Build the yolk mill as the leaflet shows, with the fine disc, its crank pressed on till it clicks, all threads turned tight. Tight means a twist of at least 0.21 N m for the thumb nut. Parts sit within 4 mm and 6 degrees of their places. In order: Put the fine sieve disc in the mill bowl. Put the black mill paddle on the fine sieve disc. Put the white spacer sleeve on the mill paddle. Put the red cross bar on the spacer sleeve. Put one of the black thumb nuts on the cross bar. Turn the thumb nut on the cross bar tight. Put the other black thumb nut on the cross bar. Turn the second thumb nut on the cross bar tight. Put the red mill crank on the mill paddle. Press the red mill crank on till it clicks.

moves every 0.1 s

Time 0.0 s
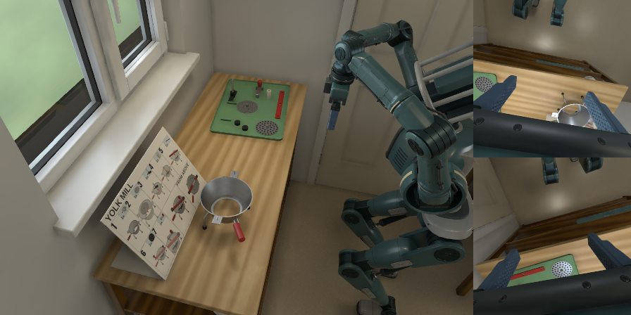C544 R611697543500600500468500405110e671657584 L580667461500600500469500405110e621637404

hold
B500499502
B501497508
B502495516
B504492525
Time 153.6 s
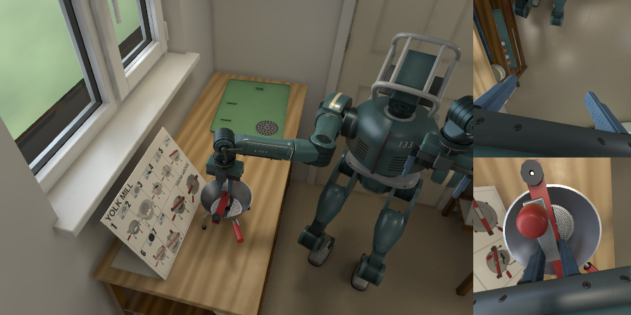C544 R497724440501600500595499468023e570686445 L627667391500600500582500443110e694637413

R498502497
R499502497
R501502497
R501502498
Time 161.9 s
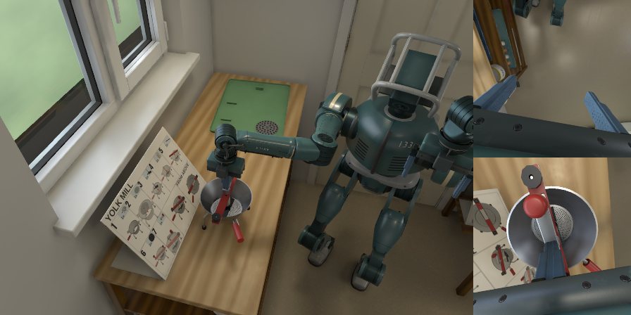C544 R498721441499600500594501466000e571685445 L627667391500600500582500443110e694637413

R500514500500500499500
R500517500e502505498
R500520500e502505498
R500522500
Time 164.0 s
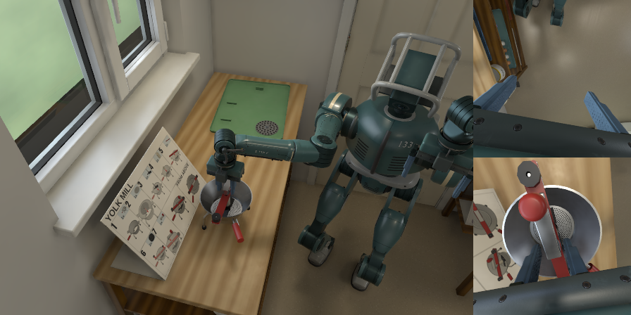C544 R498726441500600500594500466036e571687445 L627667391500600500582500443110e694637413

hold
R500500500
R500500500500500500464
hold
hold
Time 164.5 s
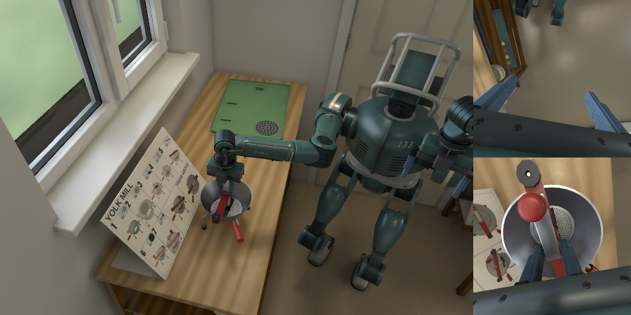C544 R498726441500600500594500466024e571687445 L627667391500600500582500443110e694637413

hold
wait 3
R500498500
R500496500
R500496500
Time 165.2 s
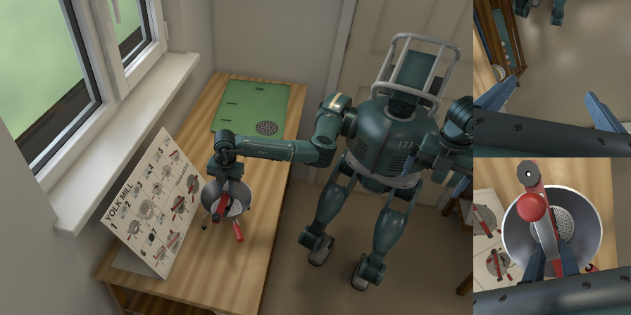C544 R498726441500600500594500466023e571687445 L627667391500600500582500443110e694637413

hold
hold
R500499500
R500501500500500501521
hold
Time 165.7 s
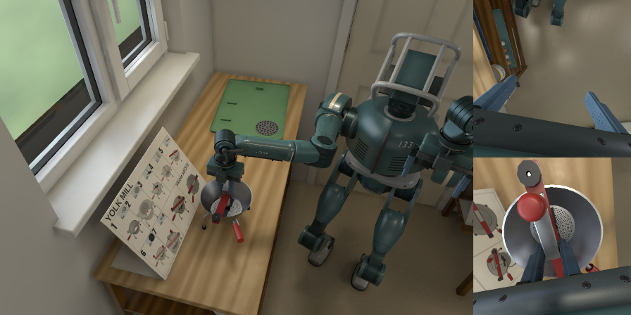C544 R497726441500600500594501466029e571687445 L627667391500600500582500443110e694637413

R501502500
hold
R500501500
hold
hold
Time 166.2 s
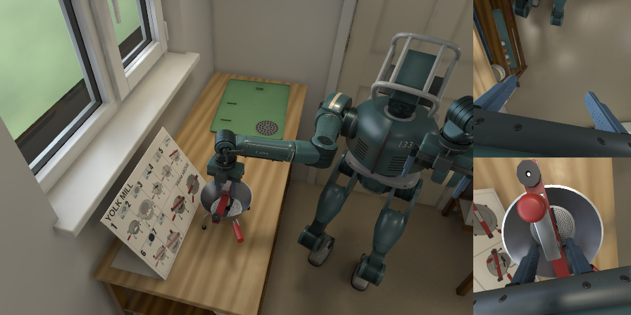C544 R498726441500600500594500466044e572687445 L627667391500600500582500443110e694637413

Re501488503
Re503477506
Re503472508
Re501473509
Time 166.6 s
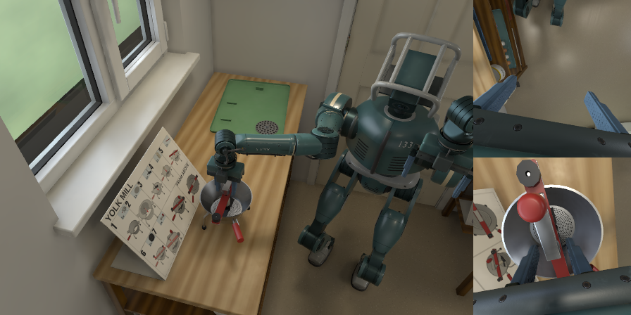C544 R498726441500600500594500466044e573680447 L627667391500600500582500443110e694637413

Re500473511
Re498474513
Re497475514
R500499500e496476515
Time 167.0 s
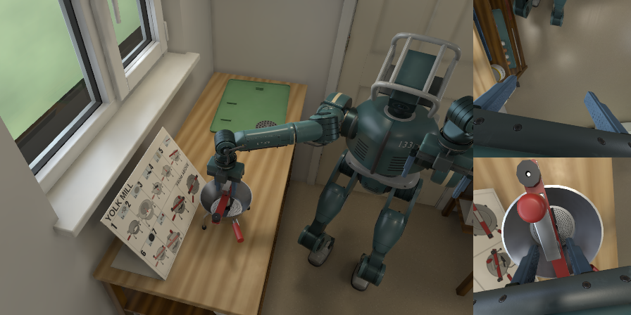C544 R498726441500600500594500466044e572669452 L627667391500600500582500443110e694637413

Re495477516
Re493478517
R500500500500500500536e492480518
R500495500e494484515
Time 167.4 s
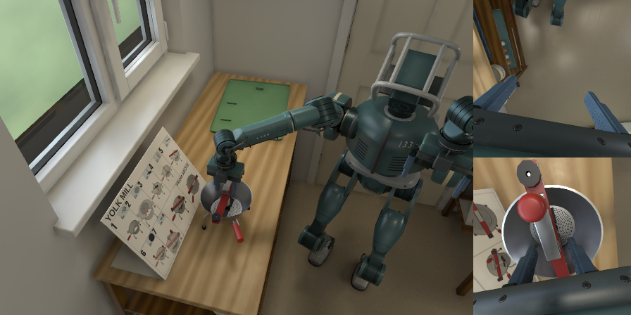C544 R498726441500600500594500466054e570660459 L627667391500600500582500443110e694637413

R500487500e498490510
R500474499
R500461500
R504453499
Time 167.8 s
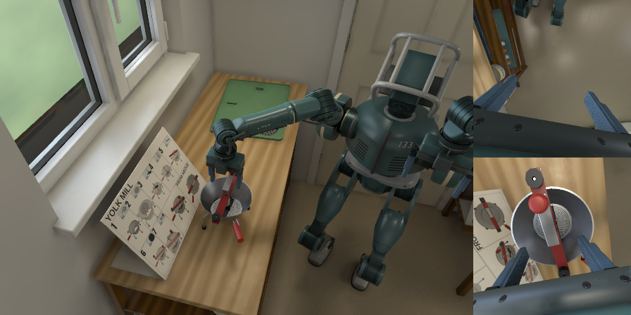C544 R498714441500600500594500466080e569656463 L627667391500600500582500443110e694637413

R512451497
R523455494e517485507
R534463491e527485505
R539473490e532488502
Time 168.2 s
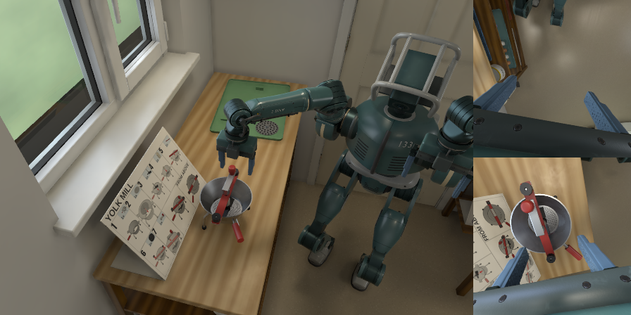C544 R508696438500600500594500466080e576650465 L627667391500600500582500443110e694637413

R537481491
R528487493
R518492495
R509496497
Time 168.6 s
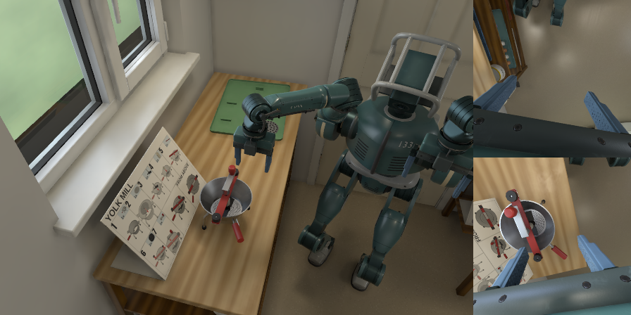C544 R519691435500600500594500466080e587648465 L627667391500600500582500443110e694637413

R504499499
hold
hold
hold
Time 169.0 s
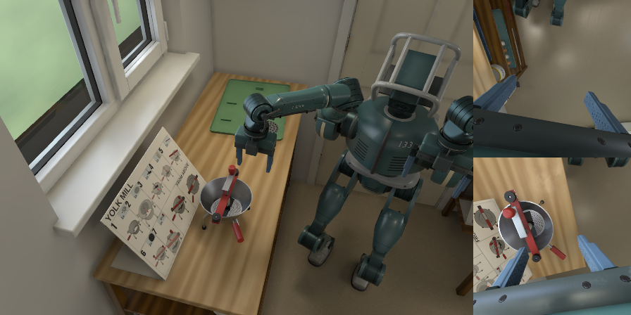C544 R519691435500600500594500466080e588648465 L627667391500600500582500443110e694637413

hold
hold
hold
hold
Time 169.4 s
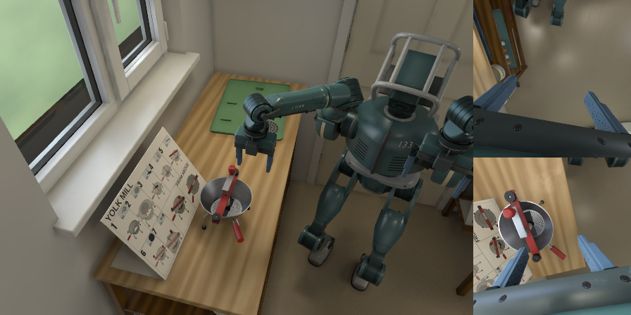C544 R519691435500600500594500466080e587648465 L627667391500600500582500443110e694637413

hold
hold
hold
hold
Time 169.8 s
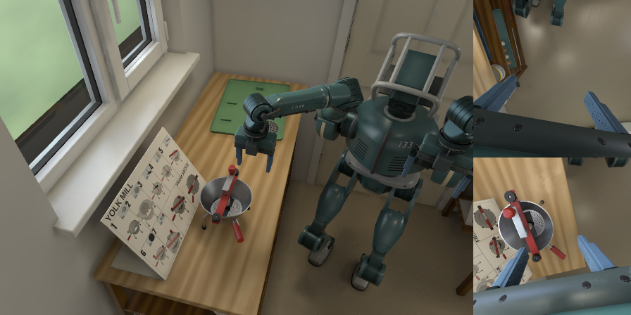C544 R519691435500600500594500466080e587648465 L627667391500600500582500443110e694637413

done
